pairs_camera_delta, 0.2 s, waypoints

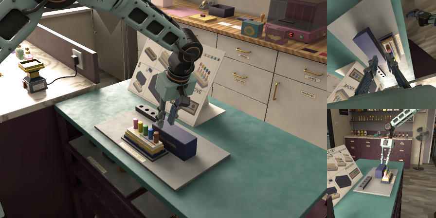R 8 34 970, -17 68 72, -87 24 -43, 28. Camera 645, 1 -87 -50

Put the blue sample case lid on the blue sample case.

position x=+19 y=-2 z=+13 rotation rx=+0.5 ry=-6.8 rz=-4.2
